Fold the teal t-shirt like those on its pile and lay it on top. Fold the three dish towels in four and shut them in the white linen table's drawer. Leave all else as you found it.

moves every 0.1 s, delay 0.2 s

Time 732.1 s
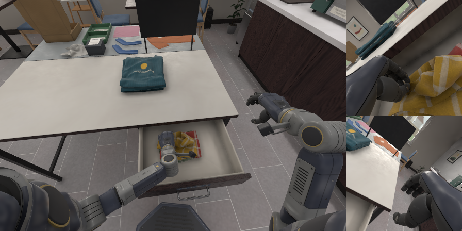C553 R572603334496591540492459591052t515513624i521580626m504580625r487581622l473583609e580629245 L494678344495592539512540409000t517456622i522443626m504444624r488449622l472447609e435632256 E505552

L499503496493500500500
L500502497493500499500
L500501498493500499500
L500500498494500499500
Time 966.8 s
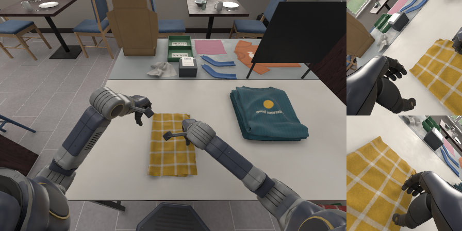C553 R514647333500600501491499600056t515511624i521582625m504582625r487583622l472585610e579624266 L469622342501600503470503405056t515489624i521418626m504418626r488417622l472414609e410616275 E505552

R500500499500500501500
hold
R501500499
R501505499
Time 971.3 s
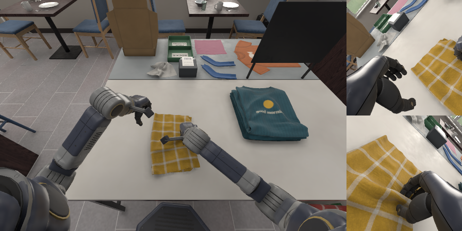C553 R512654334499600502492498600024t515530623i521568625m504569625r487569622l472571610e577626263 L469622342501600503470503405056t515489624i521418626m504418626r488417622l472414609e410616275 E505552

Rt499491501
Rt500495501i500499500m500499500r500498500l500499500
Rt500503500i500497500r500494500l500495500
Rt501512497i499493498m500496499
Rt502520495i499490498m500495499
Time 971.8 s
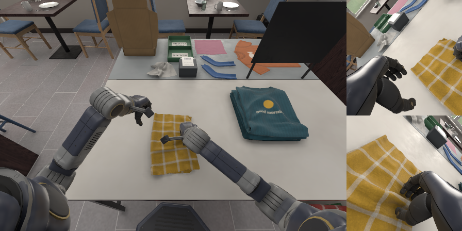C553 R512654334499600502492498600032t515524624i521571625m504571625r487571622l472573610e577626263 L469622342501600503470503405056t515489624i521418626m504418626r488417622l472414609e410616275 E505552

Rt502516496r500498500l500498500
Rt501507499r500498500l500497500
Rt499498501i500499500m500499500r500497500l500496500
Rt499495503i500500501m500499501r500497500
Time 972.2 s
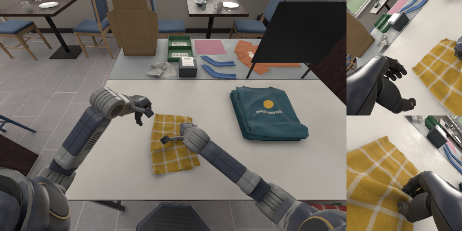C553 R512654333500600502492498600008t517541620i520562624m504565624r487565622l472568610e577626263 L469622342501600503470503405056t515489624i521418626m504418626r488417622l472414609e410616275 E505552

Rt499494502i500501501m500500501r500499500
Rt499490503i501503501m500501501r500503500l500503500
Rt499490502i501504501m500500501
Rt499493502i501502501r500501500l500501500
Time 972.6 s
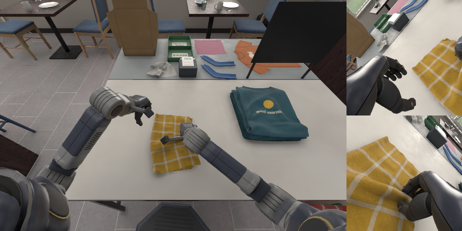C553 R512654333500600502492498600010t516538622i520561624m504564624r487562622l472564610e577626263 L469622342501600503470503405056t515489624i521418626m504418626r488417622l472414609e410616275 E505552

Rt500500501r500496500l500496500
Rt501510498i499495499m500499500
Rt502517494i499490497m500496498r500496500
Rt502516494m500495498r500497500l501498499
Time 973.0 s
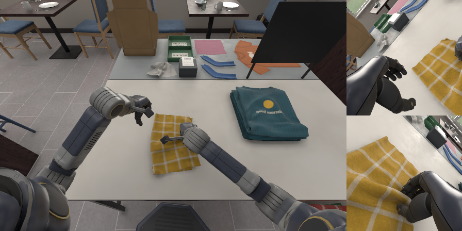C553 R512654334500600502492498600016t515533623i521563625m504564625r487563622l472565610e577626263 L469622342501600503470503405056t515489624i521418626m504418626r488417622l472414609e410616275 E505552

Rt501512496i500493498l501498500
hold
Ri500493498m500498500r500499500l500499500
Rt501511496i500492498m500497500r500498500l500498500
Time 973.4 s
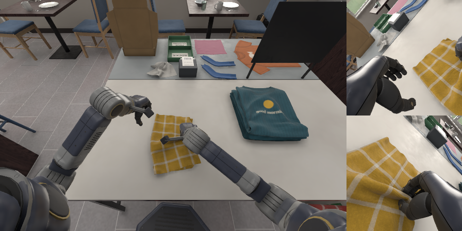C553 R512654333500600502492498600002t516543621i521559624m504561624r487559622l473561609e577626263 L469622342501600503470503405056t515489624i521418626m504418626r488417622l472414609e410616275 E505552

Ri500491497m500496499
Rr500498500l500498500
Rt501512495i499491497m500496499r500498500
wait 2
R501500499501499501500i500490497r500498499l500499500 L500501499
R502499498503498502500t501513495 L501502498500499499500
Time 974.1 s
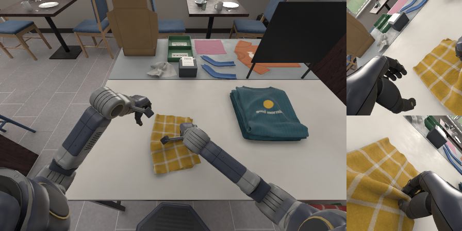C553 R512654333499600502492498600001t517543622i520559624m504559624r487557622l473558609e577626263 L469622342501600503470503405056t515489624i521418626m504418626r488417622l472414609e410616275 E505552

R502497498506498504500m501496499 L501504496
R502496497508497505500 L501506495500498499500
R502495497509496506500i499489496r500499500l500499500e505505475 L501508495500498499500
R501495498509496506500t500513494e508502477 L502510494500498499500
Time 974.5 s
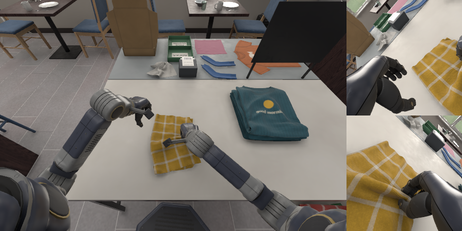C553 R512654333496600507490493599000t517543622i521559625m504559624r487556622l473557609e578627258 L469623342502600503471503404056t515489624i521418626m504418626r488417622l472414609e411617274 E505552

R502496498509496505500m500496498r500499500e510499480 L502511493500498499500
R501497498509496505500e514496484 L503511493499498499500
R502498498509497506500 L505512492499498499500
R502498498508498506500 L506514492499497500500
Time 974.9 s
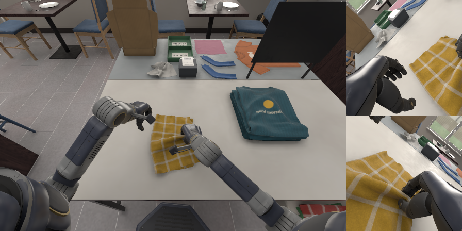C553 R513652333486597522485476596000t517543622i521559625m504558624r487555622l472556609e581628247 L470628339504600503474504403056t515489624i521418626m504418626r488417622l472414609e413621269 E505552

R502499498508498506500 L508516490499497500500
R502499498508497506500 L510517489500497500500
R502500498508497506500 L511517489500497500500
R502500498507498506500 L511518489499497500500
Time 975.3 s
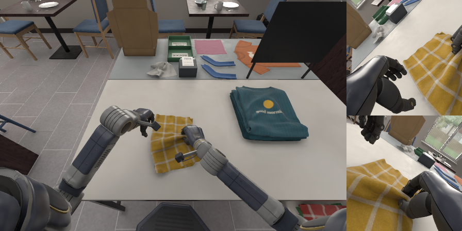C553 R513651333476591533484463591000t517543622i521559625m504558624r487555622l472556609e588626242 L473635336504600501478502402056t515489624i521418626m504418626r488417622l472414609e417625263 E505552

R500500498504499504500 L510519490e510507484
L509518492
L506515494
L505510496
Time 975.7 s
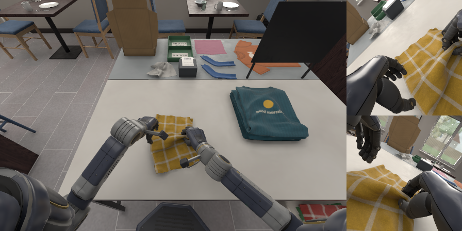C553 R513651333469586539485454588000t517543622i521559625m504558624r487555622l472556609e591624237 L478643332504600501482502402056t515489624i521418626m504418626r488417622l472414609e423629255 E505552

L503505498
hold
hold
hold
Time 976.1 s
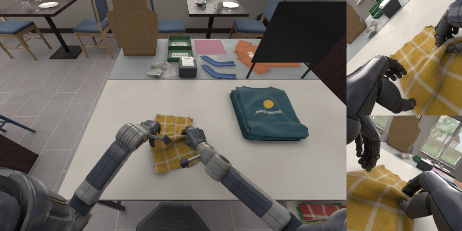C553 R513651333469587539485455588000t517543622i521559625m504558624r487555622l472556609e591624237 L480647331504600501482502402056t515489624i521418626m504418626r488417622l472414609e425630252 E505552

hold
hold
R501499500
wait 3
R500500499501500500500 L500502499
L500505499
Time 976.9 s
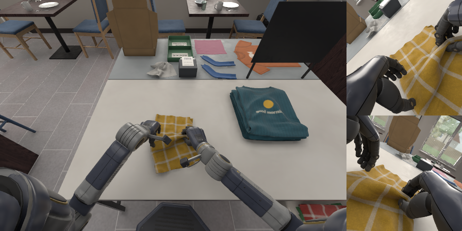C553 R513651333469587539485455588000t517543622i521559625m504558624r487555622l472556609e592624237 L479647331504600501481501402056t515489624i521418626m504418626r488417622l472414609e424630252 E505552

L500507498
L500509499
L500511499
L500510499
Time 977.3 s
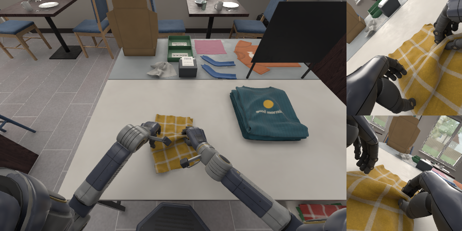C553 R513651333469586540485454587000t517543622i521559625m504558624r487555622l472556609e591624237 L480650330504600501481501402056t515489624i521418626m504418626r488417622l472414609e424630251 E505552

L499508499
L500506499
L500503499
hold
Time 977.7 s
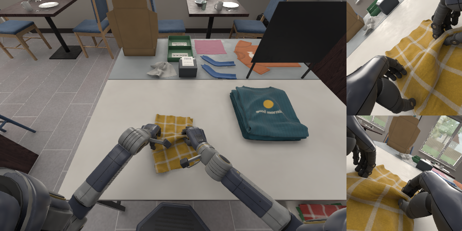C553 R513651333469586540485454587000t517543622i521559625m504558624r487555622l472556609e591624237 L479654330504600501481502402056t515489624i521418626m504418625r488417622l472414609e422629249 E505552

hold
Lt500496500i500502500m500501500r500506500l501507500
R500499499 Lt501490500i500504500m500503500
Lt501485498i500507499m500504499
Li500507499m500505499r500503500l500502500
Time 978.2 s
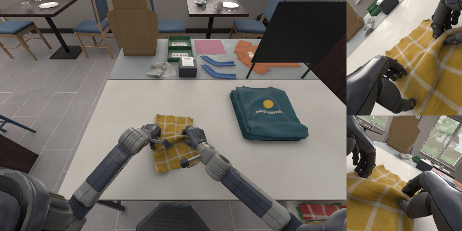C553 R513651333469586540485454587000t517543622i521559625m504558624r487555622l472556609e591624237 L479654331504600501482502402055t515488624i521419626m504418625r488420622l473418610e422629249 E505552

Lt501488498i500507499m500506499r500504500l500504500
Lt500496500i500504500m500504500r500505500l500505500
Lt500500501m500503501r500505500l500505500
Lm500502501r500504500l500504500
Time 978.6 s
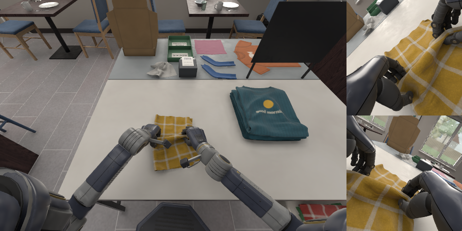C553 R513651333469586540485454587000t517543622i521559625m504558624r487555622l472556609e591624237 L479654331504600501481502402033t516473622i521427625m504424624r488425622l473423609e422629249 E505552

Lt499503501r500503500
Lt499504501i500499500r499500500l499500500
Lt499507501i500497500m500498500r500495500l500495500
Lt499509501i500496500m500497500r500493500l500493500
Lt499509501i500497501m500497501
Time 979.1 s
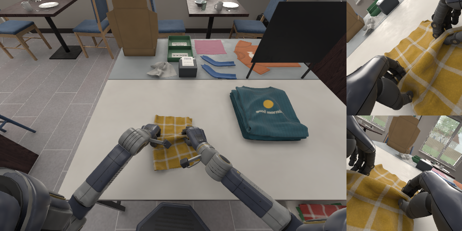C553 R513651333469586540485454587000t517543622i521559625m504558624r487555622l472556609e591624237 L479654331504600501481502402032t516474623i521428625m504426625r488430622l473428609e422629249 E505552

Lt500509501m500497501r500497500
Lt500508501
Lt500507501
Lt500501500i500502499m500501500r500502500l500501500
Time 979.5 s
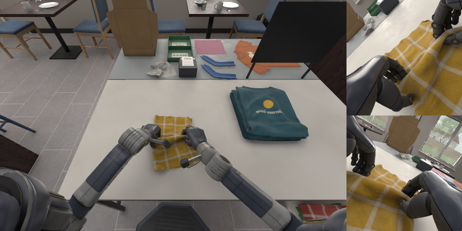C553 R513651333469586540485454587000t517543622i521559625m504558624r487555622l472556609e591624237 L479654331504600501482502402042t515480624i521424626m504424625r487423622l473421609e422629249 E505552

Lt500496500i500503500r500506500l500506500
Lt501489498i500506499m500503499r500506500
Lt501483497i500508499m500504499
Lt501479496i500510498m500506499r500503500l500502500
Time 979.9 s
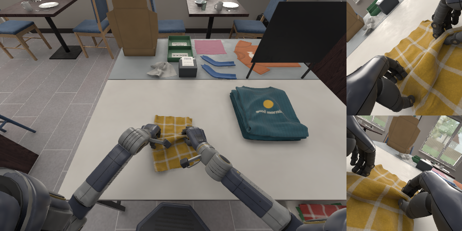C553 R513651333469586540485454587000t517543622i521559625m504558624r487555622l472556609e591624237 L479654331504600501482501402042t515482624i521426625m504424625r487427622l472425609e422629249 E505552

Li500508499r500503500l500503500
Lt500495499m500504500r500504500l500505500
Lt500502501i500502500r500505500l500506500
Lt500506502m500502501r500505500l500505500
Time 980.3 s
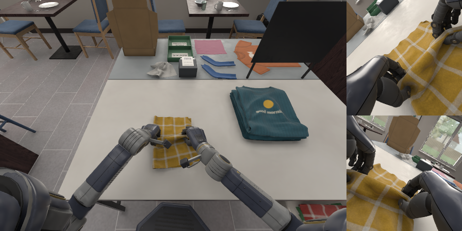C553 R513651333469586540485454587000t517543622i521559625m504558624r487555622l472556609e591624237 L479654330504600501481502402013t516461621i521436624m504430624r487431622l472429609e422629249 E505552

Lt500505502i500499501m500501501r500503500l500502500
Lt499507502i500496501m500499501r500498500l500498500
Lt499510502i500494501m500497501r500494500l500494500
Lt499510502i500494501r500493500l500493500
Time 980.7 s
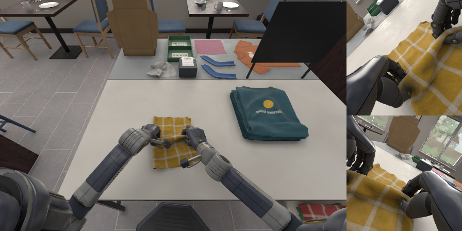C553 R513651333469586540485454587000t517543622i521559625m504558624r487555622l472556609e591624237 L479654331504600501481502402017t516466622i521436624m504433624r487436622l472434610e422629249 E505552

Lt500510502i500495501m500497501
Lt500509501i500496500m500497501
Lt500508501i500497500
Lt500507501
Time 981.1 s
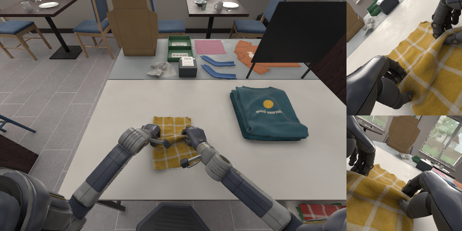C553 R513651333469586540485454587000t517543622i521559625m504558624r487555622l472556609e591624237 L479654331504600501482502402029t515474624i521430625m504430625r487429622l472427610e422629249 E505552

Lt500501500i500503500m500501500r500502500l500502500
Lt500493499r500505500l500505500
Lt501484497i500508499m500504499
Lt502478494i500509497m500505498
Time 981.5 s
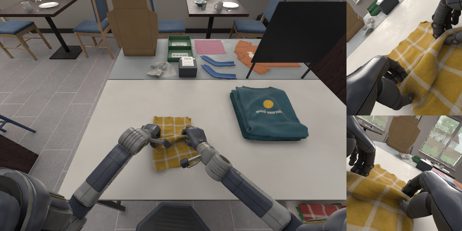C553 R513651333469586540485454587000t517543622i521559625m504558624r487555622l472556609e591624237 L479654331504600501482502402032t515477624i521430625m504429625r487430622l472428610e422629249 E505552

Lt501483495i500508498m500505499r500503500l500503500
Lt500495499i500504499r500504500l500504500
Lt499505502i500499501m500501501
Lt499507503
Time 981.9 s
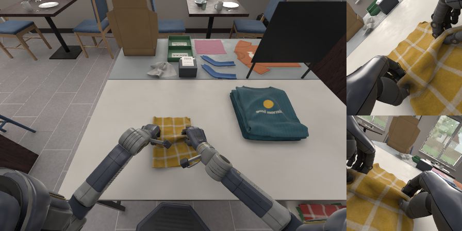C553 R513651333469586540485454587000t517543622i521559625m504558624r487555622l472556609e591624237 L479654330504600501481501402005t517456619i521438623m504435623r487435622l472433610e422629249 E505552

Lt499508502i500498501m500499501r500499500l501500500
Lt499510503i500498501m500500501r500498500l500498500
Lt500503502m500499501r500501500l500501500
Lt501496500i500501500m500500501
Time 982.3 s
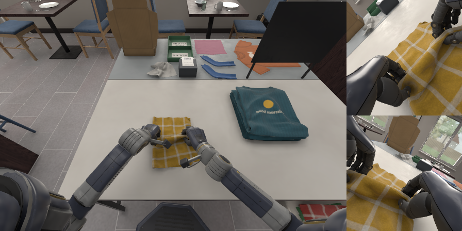C553 R513651333469586540485454587000t517543622i521559625m504558624r487555622l472556609e591624237 L479654330504600501481502402013t515464622i521437624m504436624r487437622l472435610e422629249 E505552

Lt501492498i500503499m500501500r500503500l500503500
Lt501494499r500502500
Lt501492497i500504499m500502499r500502500l500502500
Lt501492497i500505499m500502499
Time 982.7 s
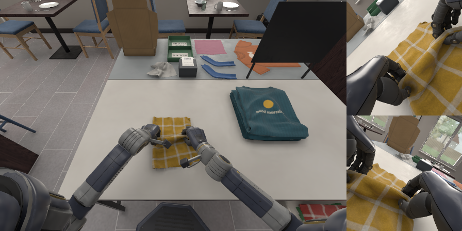C553 R513651333469586540485454587000t517543622i521559625m504558624r487555622l472556609e591624237 L479654331504600501481502402009t516461622i521438624m504436624r487438622l472437610e422629249 E505552

Lt501490496i499506499m500503500
Lt501491497m500503500
Li500506499m500503500r500501500l500501500
Lt501490496i500507498m500503499r500502500l500502500
Li500508498m500504499
Lr500502500
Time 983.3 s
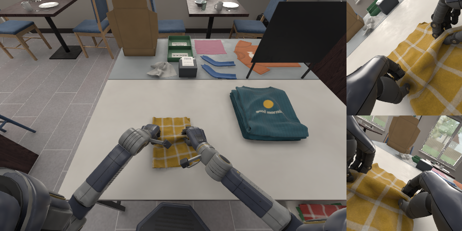C553 R513651333469586540485454587000t517543622i521559625m504558624r487555622l472556609e591624237 L479654330504600501481502402001t516456621i521441624m504439624r487441622l472439610e422629249 E505552

Ll501501500
Lt501489495
Li499508497m500503499r500501500l500501500
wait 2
R500497500498499499500 L500496499500501498500
R500494500496498499500 L499491500500502497500
R500489500494498498500 L498484501500503495500
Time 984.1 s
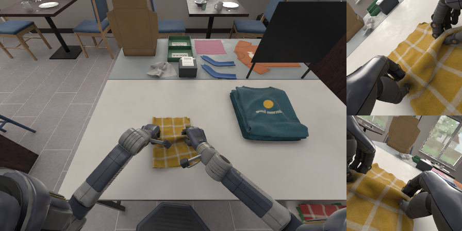C553 R513651333469586539484454588000t517543622i521559625m504558624r487555622l472556609e591624237 L480654330505600501481502402000t516456621i520441624m504441624r487443622l472441610e422629249 E505552

R500486500493498498500 L499480501500504494500
R500484500493497498500 L499478501501503495500
R500482501493497498500 L500478502502502496500
R501481502493497498500 L501479503502501496500
